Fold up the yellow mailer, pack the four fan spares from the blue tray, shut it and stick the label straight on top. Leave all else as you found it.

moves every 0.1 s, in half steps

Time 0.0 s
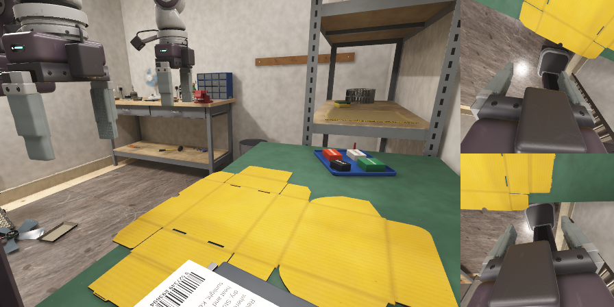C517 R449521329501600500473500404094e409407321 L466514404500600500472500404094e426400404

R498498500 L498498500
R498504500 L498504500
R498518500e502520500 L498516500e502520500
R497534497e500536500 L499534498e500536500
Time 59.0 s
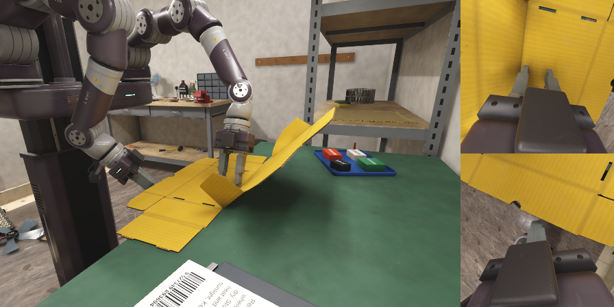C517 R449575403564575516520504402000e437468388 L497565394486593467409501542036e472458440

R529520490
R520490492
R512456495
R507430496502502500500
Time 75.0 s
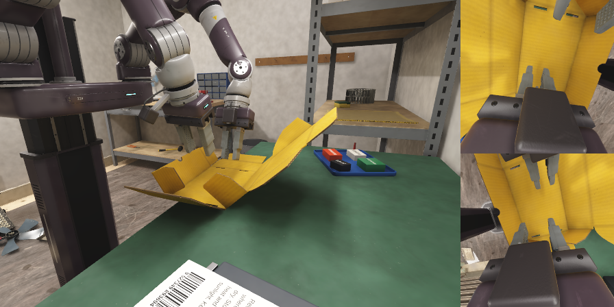C517 R482541386515593533589502455044e433431379 L498549402487593467408501539020e470443446

R526544539495482497500 L513428550499498504500
R525568543 L522458544496486507500
R522582544500498500500 L527490535493472511496
R516582535500500500500 L530506532491468512500
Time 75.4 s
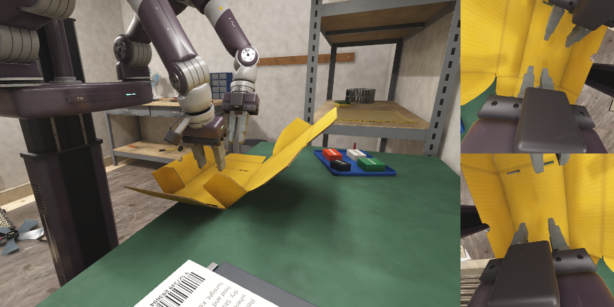C517 R488555395513594533592501461044e440443384 L503542411486591462404497527016e471437454

R507572522 L531508532491466512500
R502554511 L530508532491466512500
R497538503 L528508531491468512496
R496522501 L530508530491468512500
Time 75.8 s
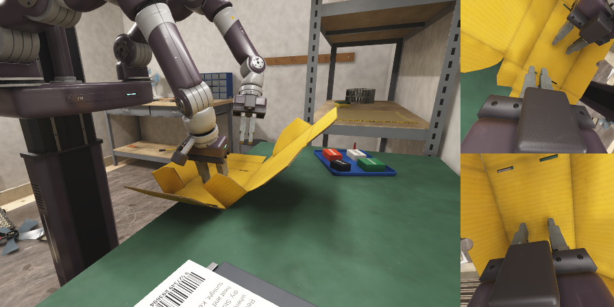C517 R489565397514593533592500461043e444453385 L510544417488587452401489503012e476440461

L530510530491470512500
L534512531490470514500
L534510531490470514488
L532508528489470514500
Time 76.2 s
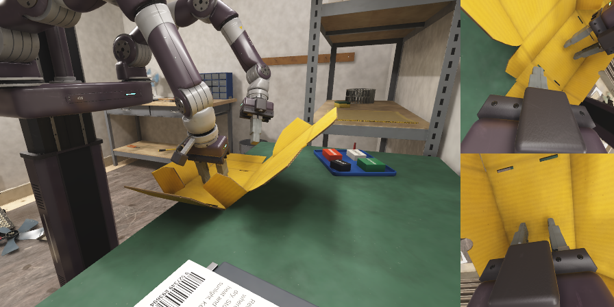C517 R489565397514593533592500461043e444453385 L516546423491583445403479485000e481445467

L530508530489470514500
L532508530490470514500
L532508530490472514500
L534508529489472514500
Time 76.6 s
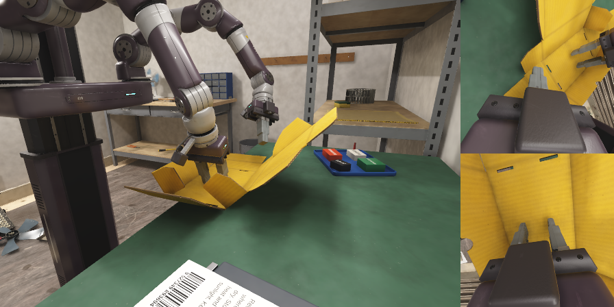C517 R489565397514594533592500461043e444453385 L524549431495577436413465465000e484450474

L532510530488474516500
L532508530488474516500
L532508530488474516500
L532508530488476516500
